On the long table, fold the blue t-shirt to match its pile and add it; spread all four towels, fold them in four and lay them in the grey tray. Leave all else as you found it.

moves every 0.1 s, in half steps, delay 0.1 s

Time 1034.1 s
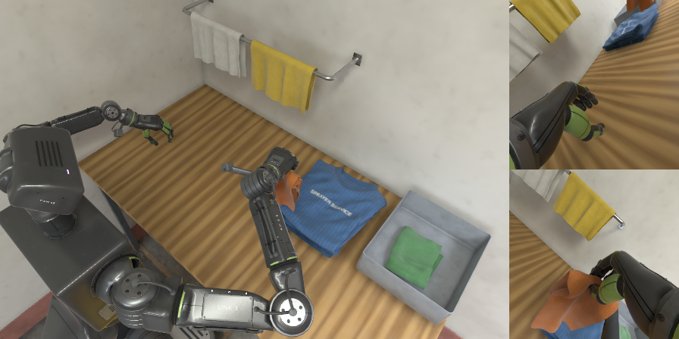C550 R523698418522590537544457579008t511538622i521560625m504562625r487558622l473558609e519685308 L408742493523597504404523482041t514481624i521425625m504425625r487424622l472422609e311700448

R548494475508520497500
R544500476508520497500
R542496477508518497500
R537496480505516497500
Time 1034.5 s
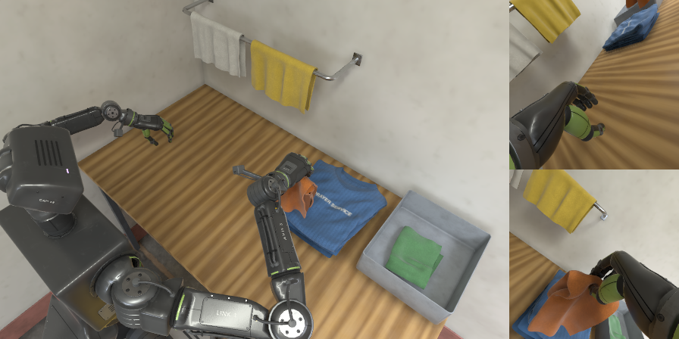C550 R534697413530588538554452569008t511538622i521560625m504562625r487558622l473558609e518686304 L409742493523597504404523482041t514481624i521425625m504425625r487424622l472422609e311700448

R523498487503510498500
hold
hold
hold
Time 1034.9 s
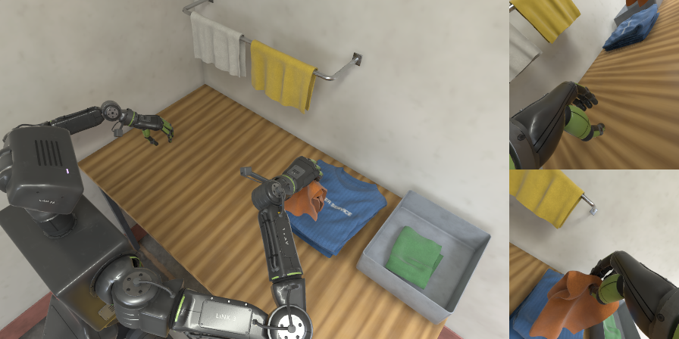C550 R538697411533587538557450565008t511538622i521560625m504562625r487558622l473558609e518687303 L408742493523597504404523482041t514481624i521425625m504425625r487424622l472422609e311700448

hold
hold
R496498498
hold
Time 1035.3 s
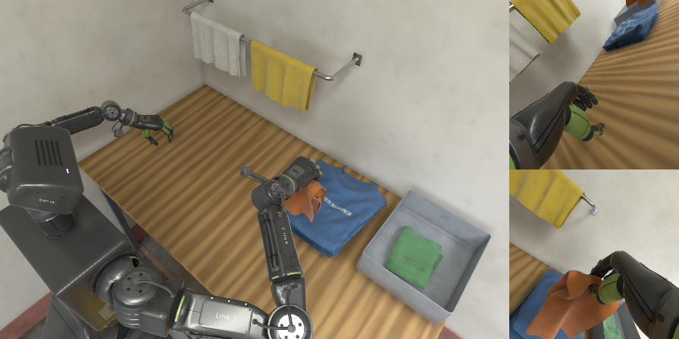C550 R538697411533587538557450565008t511538622i521560625m504562625r487558622l473558609e518687303 L408742493523597504404523482041t514481624i521425625m504425625r487424622l472422609e311700448

hold
hold
B501498500
B503492500
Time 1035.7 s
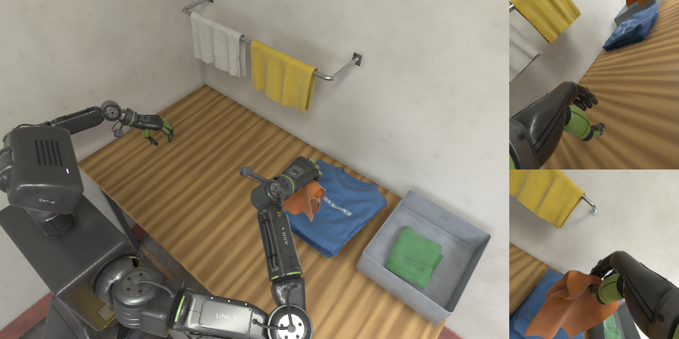C550 R538697411533587538557450565008t511538622i521560625m504562625r487558622l473558609e518687303 L409742493523597504404523482041t514481624i521425625m504425625r487424622l472422609e311700448

B506481500
B510470500
B514459500
B517451501
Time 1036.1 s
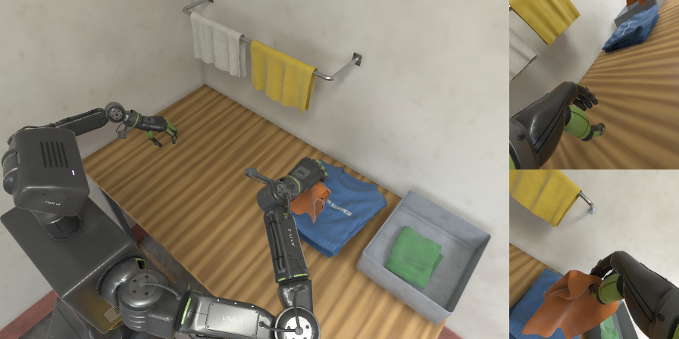C550 R549697406533587538557450565008t511538622i521560625m504562625r487558622l473558609e530687297 L420742489523597504405524482041t514481624i521425625m504425625r487424622l472422609e323700444

B519445501
B520441500
B520438500
B520439501
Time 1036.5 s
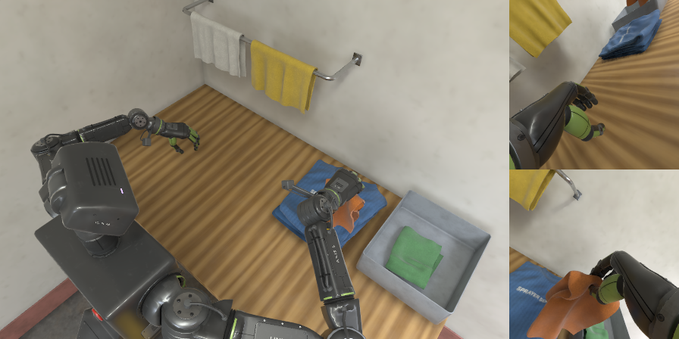C550 R571698398533587538557450565008t511538622i521560625m504562625r487558622l473558609e555687288 L442742480523597504404523482041t514481624i521425625m504425625r487424622l472422609e347700433

B520441501
B519446500
B516452500
B513460500
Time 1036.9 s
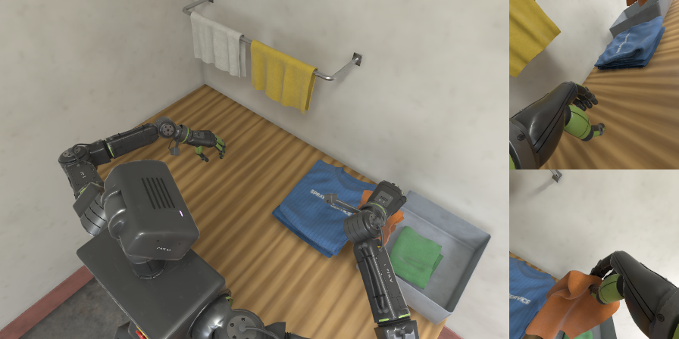C550 R596698388532587538557450565008t511538622i521560625m504562625r487558622l473558609e578687279 L466742470523597505404523482041t515481624i521425625m504425625r487424622l472422609e371700424

B510469500
B507481500
B503491500
hold
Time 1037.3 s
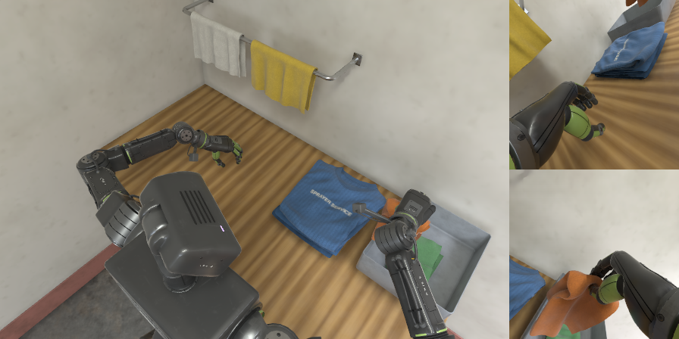C550 R607698383532587538557450565008t511538622i521560625m504562625r487558622l473558609e588687275 L478742465523597505404523482041t514481624i521425625m504425625r487424622l472422609e380699420

hold
hold
hold
hold
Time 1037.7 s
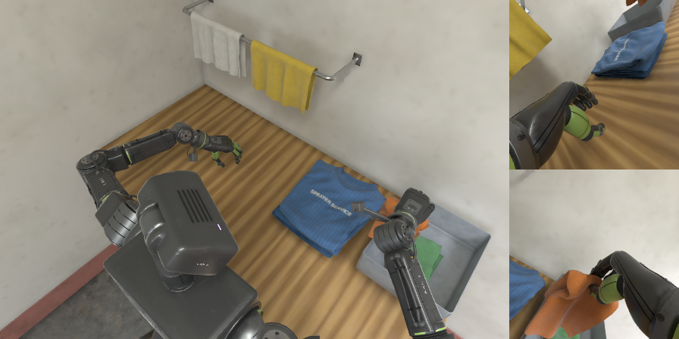C550 R606697384533587538557450565008t511538622i521560625m504562625r487558622l473558609e587687275 L477742465523597504405524482041t515481624i521425625m504425625r487424622l472422609e380700420

hold
hold
hold
hold
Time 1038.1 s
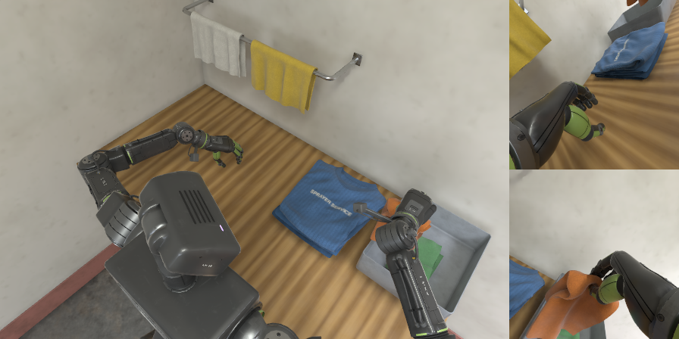C550 R607697383533587538557450565008t511538622i521560625m504562625r487558622l473558609e587687275 L477742465523597504404523482041t514481624i521425625m504425625r487424622l472422609e380700420

hold
hold
hold
hold
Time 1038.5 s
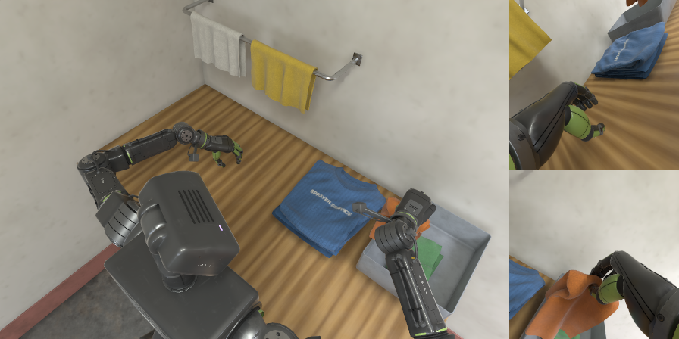C550 R607697383533587538557450565008t511538622i521560625m504562625r487558622l473558609e587687275 L477742465523597504404523482041t514481624i521425625m504425625r487424622l472422609e380700420

hold
hold
hold
hold
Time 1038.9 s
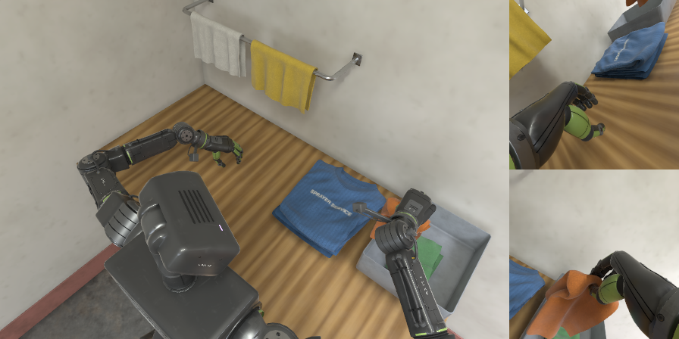C550 R606697383533587538557450565008t511538622i521560625m504562625r487558622l473558609e587687275 L477742465523597504405523482041t514481624i521425625m504425625r487424622l472422609e380700420

hold
hold
hold
hold
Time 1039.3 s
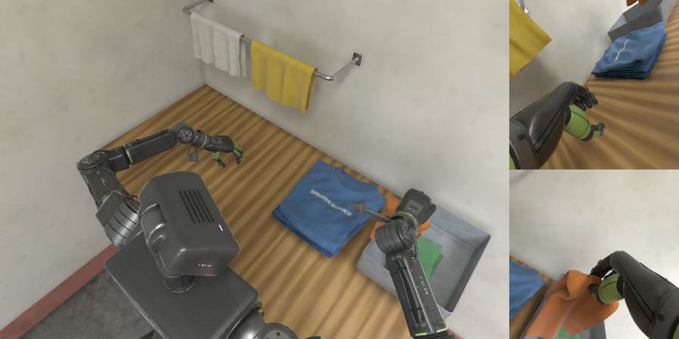C550 R606697383533587538557450565008t511538622i521560625m504562625r487558622l473558609e587687275 L477742465523597504405523482041t514481624i521425625m504425625r487424622l472422609e380700420

hold
hold
hold
hold
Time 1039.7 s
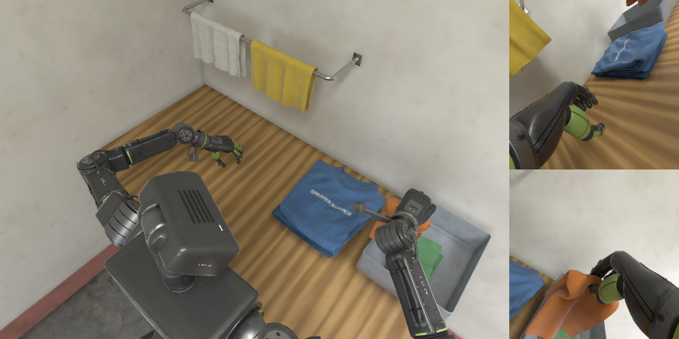C550 R606697383533587538557450565008t511538622i521560625m504562625r487558622l473558609e587687275 L477742465523597504405523482041t514481624i521425625m504425625r487424622l472422609e380700420

hold
hold
hold
hold
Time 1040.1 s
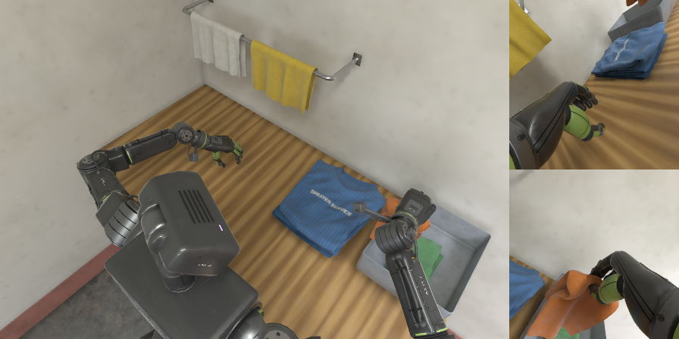C550 R606697383533587538557450565008t511538622i521560625m504562625r487558622l473558609e587687275 L477742465523597504405523482041t514481624i521425625m504425625r487424622l472422609e380700420

hold
hold
hold
R521498503502500499500
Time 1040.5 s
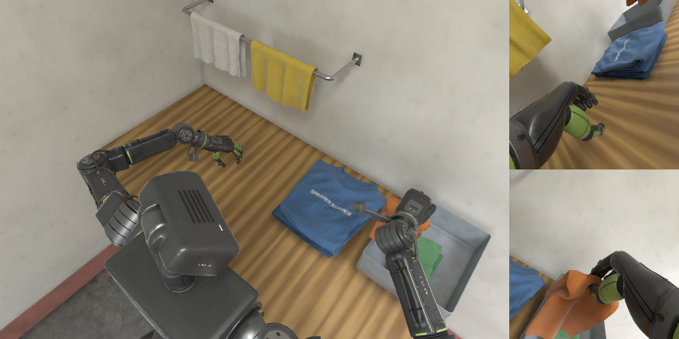C550 R606697383533587538557450565008t511538622i521560625m504562625r487558622l473558609e587687275 L477742465523597504405523482041t514481624i521425625m504425625r487424622l472422609e380700420

R543500508503500498500
R556502509503500498500
R559502509505500497500
R563504512504502495500
